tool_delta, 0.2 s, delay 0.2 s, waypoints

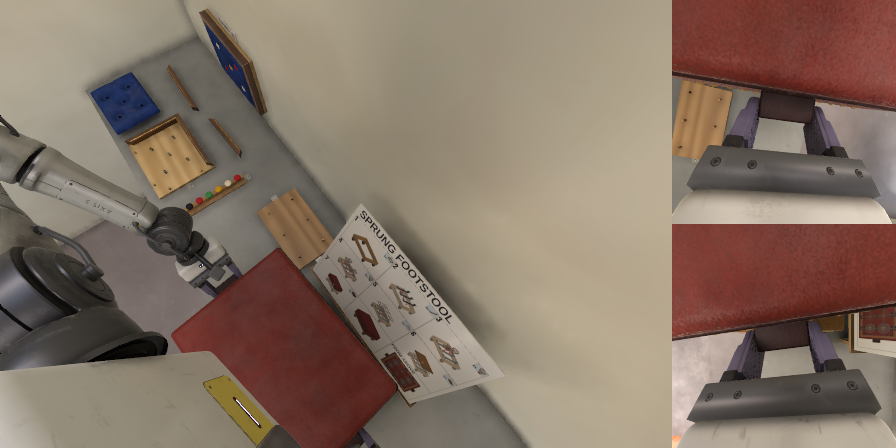R 35 711 -204, -38 82 43, 75 0 67, 56. L -256 710 124, 38 82 -42, -75 0 -66, 56. Base. Camera 1004, 0 94 35, 100 0 0

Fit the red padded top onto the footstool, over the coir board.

R500499499501499499490 L501500500501500499490 B511550451
